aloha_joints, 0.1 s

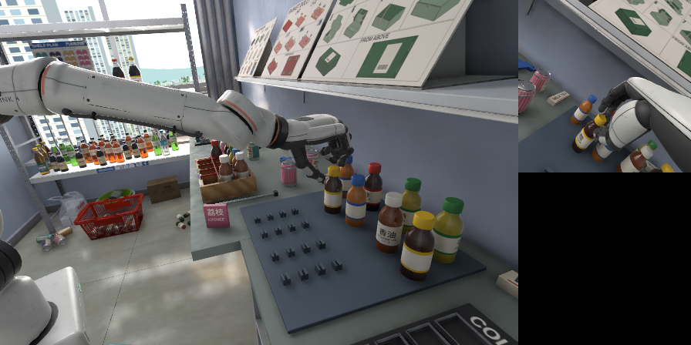R joints 33 18 89 62 26 -83, 767 -318 979, 49 -8 -87, 86 -15 49, 41, tips 21 35 176, 34 98 178, 9 97 178, -14 57 94, -31 56 84. Torso joints 305. Base. Camera 291 -667 1219, 55 74 -39, 78 -63 -8
[0.571, 0.313, 1.546, 1.081, 0.457, -1.449, 0.30, 0.021, 0.035, 0.176, 0.034, 0.098, 0.178, 0.009, 0.097, 0.178, -0.014, 0.057, 0.094, -0.031, 0.056, 0.084, 0.305, 0.000, 0.000, 0.000]

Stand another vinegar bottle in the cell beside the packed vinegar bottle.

[0.561, 0.347, 1.517, 1.112, 0.441, -1.469, 0.30, 0.021, 0.035, 0.176, 0.033, 0.098, 0.178, 0.009, 0.097, 0.177, -0.014, 0.057, 0.093, -0.030, 0.056, 0.084, 0.305, 0.000, 0.000, 0.000]
